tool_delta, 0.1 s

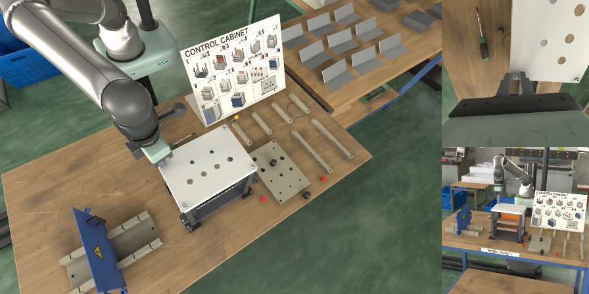R -152 515 240, 0 100 0, 65 0 -76, 22. Base. Camera 750, 2 88 47, 100 -2 0

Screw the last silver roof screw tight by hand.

R501501501500500489478
